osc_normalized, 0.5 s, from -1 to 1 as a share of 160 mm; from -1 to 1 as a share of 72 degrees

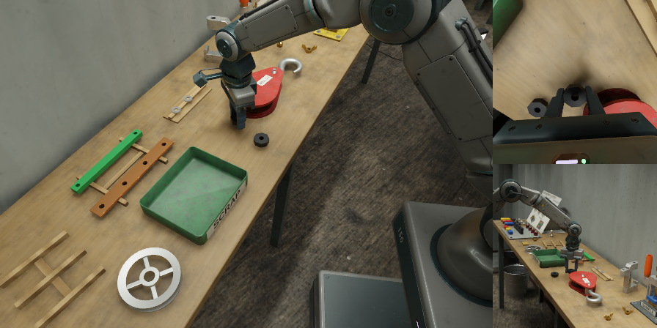R 557 -334 33, 0 -1 -100, 48 -88 1, 36. Camera 465 313 639, 7 -63 -77, -99 -12 1

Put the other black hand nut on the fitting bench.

[-0.001, 0.001, -0.107, 0.003, -0.001, -0.016, 0.52]
